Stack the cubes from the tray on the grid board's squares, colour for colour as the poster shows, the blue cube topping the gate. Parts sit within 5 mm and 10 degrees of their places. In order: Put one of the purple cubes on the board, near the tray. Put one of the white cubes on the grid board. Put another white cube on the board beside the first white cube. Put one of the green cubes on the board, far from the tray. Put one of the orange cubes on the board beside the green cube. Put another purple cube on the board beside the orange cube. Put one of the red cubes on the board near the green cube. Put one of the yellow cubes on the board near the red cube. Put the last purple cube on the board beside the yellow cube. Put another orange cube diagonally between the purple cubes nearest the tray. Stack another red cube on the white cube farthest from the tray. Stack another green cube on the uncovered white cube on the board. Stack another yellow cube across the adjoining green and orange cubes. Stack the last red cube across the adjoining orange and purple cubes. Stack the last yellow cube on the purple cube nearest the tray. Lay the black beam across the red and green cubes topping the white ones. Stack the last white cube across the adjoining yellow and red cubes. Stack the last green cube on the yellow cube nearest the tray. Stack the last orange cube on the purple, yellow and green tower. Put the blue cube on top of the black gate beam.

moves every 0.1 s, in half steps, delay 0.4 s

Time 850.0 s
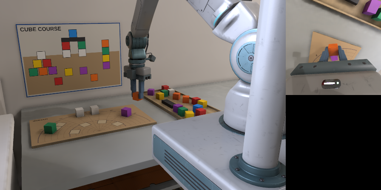C517 R487579498500600500578500437029e512459439

R407502446498482502500
R407502446500480500500
R407502446500480500500
R405500446500480500500
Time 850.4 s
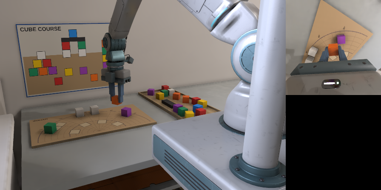C517 R467580486501600500586500450029e504461433

R407502446500480500500
R407502446500480502500
R411502449500482502500
R420502454500482500500
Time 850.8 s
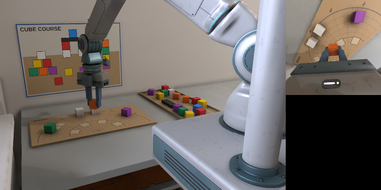C517 R447580475500600500593500463029e495466427

R436504463500486500500
R456506474500490502500
R478504487
hold
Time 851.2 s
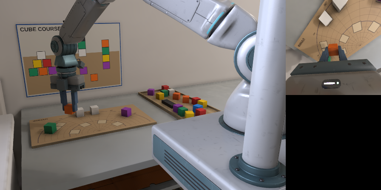C517 R427580464500600500597500476029e487474421

hold
hold
hold
R500516500
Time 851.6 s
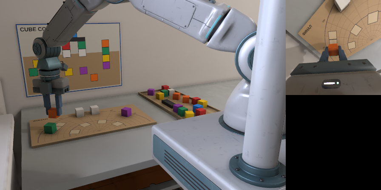C517 R419582459500600500598500483029e484477420

R500532500500500498500
R500536502
R500528502
R502526500
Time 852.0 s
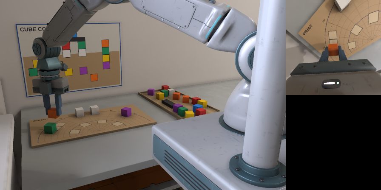C517 R419582459500600500598500482029e484478420

R500526500
R500522500
R500514500
hold
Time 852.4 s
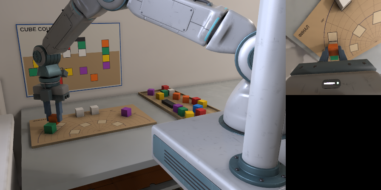C517 R419589459501600500598499482029e483482421

hold
R500504500500500500515
hold
hold
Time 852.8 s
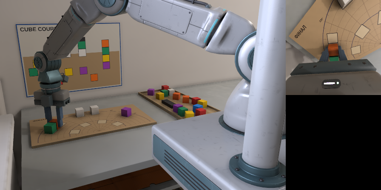C517 R419592459500600500598500482029e482484421

hold
R502486500
R502466500
R505442505
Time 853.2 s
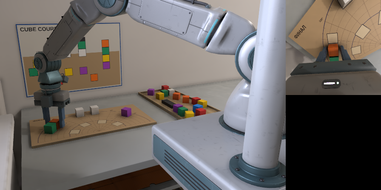C517 R419593459501600500598499482044e482485421

R510424513502500500500
R527430532504502499500
R550458559506502499500
R567486581506502497500
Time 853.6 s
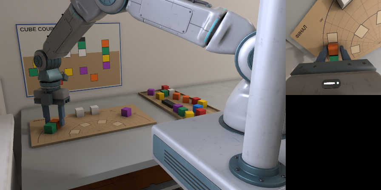C517 R419588459500600500598500482044e483480421

R572500588506504497500
R574504586508504499500
R574506586508502499500
R572504586508502497500
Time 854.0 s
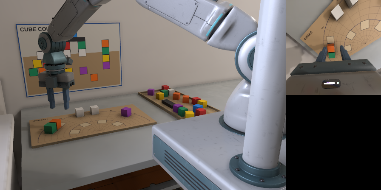C517 R427577468501600503598500482044e489472423

R572504586508504497500
R574506586506504499500
R574506586506502499500
R572506586508502499500
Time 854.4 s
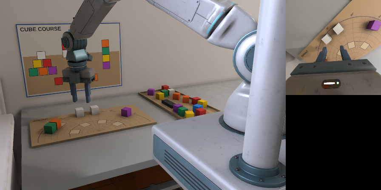C517 R443577487502600508598500479044e495470431

R570506586508502499500
R572506586508504497500
R574506586508504497500
R572504586508502499500
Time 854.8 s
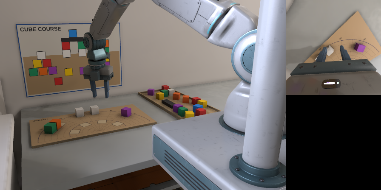C517 R459579505504599513597499477044e501471440

R574504586508502499500
R574506586508504499500
R572506586508504499500
R572506586508502499500
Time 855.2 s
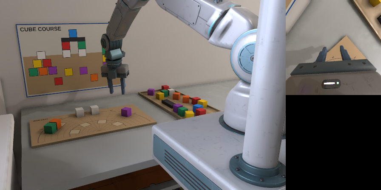C517 R474580524506598518597499475044e507475449

R572504586508502499500
R571504582508502497500
R567506579508502497500
R557508566506502499500
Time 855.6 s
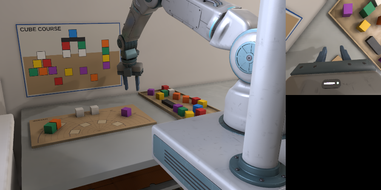C517 R490581542507597523596499473044e515481458

R542508550504502499500
R525506531504502499500
R510504513
hold
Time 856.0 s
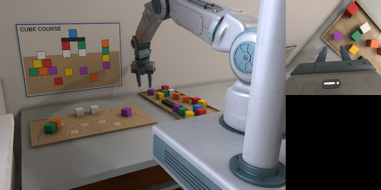C517 R505583559509596528596499471044e523490467

hold
R500516500
R500532500
R500538500
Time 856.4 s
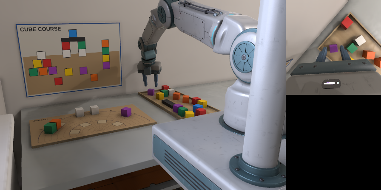C517 R509584565510595529595500470044e525493469

R500530500
R500522500
R500516500
R500508500
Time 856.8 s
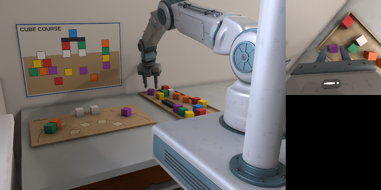C517 R509588565510595529595499470044e524497470

hold
hold
R500500500500500500460
R500500500500500500460
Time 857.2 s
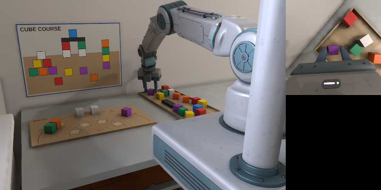C517 R509593565510595529596499470044e524499470

R500500500500500500470
hold
R500496500
R500478500
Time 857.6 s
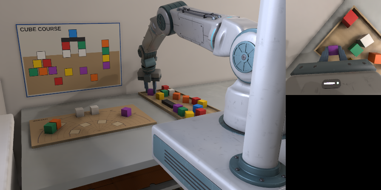C517 R509593565510595529595500470029e524499470

R497456494
R478448475500498500500
R456454450
R437470431500498500500
R429484422500496500500
R425494418
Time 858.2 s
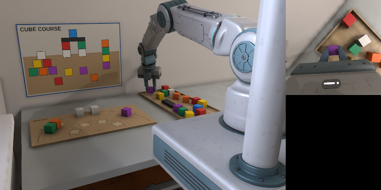C517 R509587564509595530596500470029e523492468

R424496417498498500500
R424496417498498500500
R426496416500496500500
R427496418
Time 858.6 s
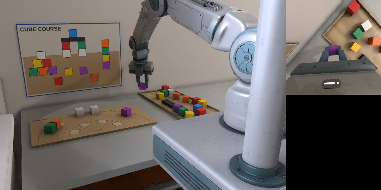C517 R495581549509595530596500473029e513481457

R426496416500498500500
R425496418498498500500
R425498418498496500500
R427498418
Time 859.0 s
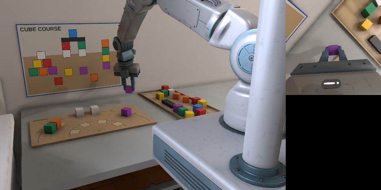C517 R479580531508595530597500475029e504474445

R426496416500496500500
R426496416
R427496418500498500500
R425496418500498500500
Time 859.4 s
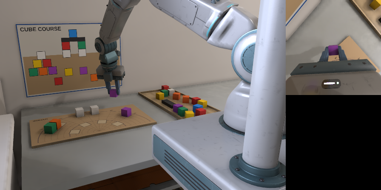C517 R463580514507595530597500477029e496472434

R425498418500496500500
R427498418e477508457
R427496418500496500500e477510459
R429498422e477514457
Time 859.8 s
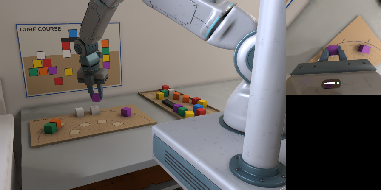C517 R447579496507595530598500479029e488472422

R436502429498498500500e476520459
R451512445498498500500e479522471
R468516464e485520482
R485512482e493512493
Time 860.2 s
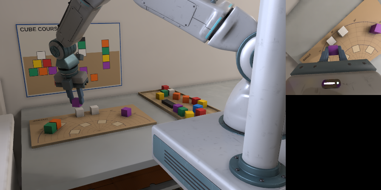C517 R431578479506595531598500481029e483474412

hold
hold
hold
R500516500
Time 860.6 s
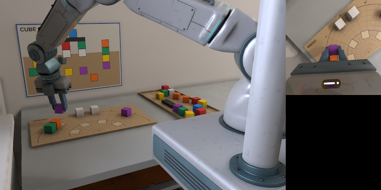C517 R421581469506595530598500482029e480478407

R500532502
R500536502
R500530500
R502524500
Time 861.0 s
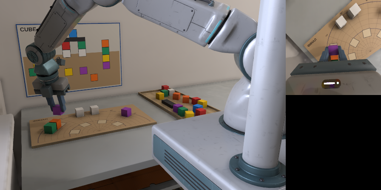C517 R421581468506595530598500482029e479479408

R502524500
R500520500
R500514500
hold
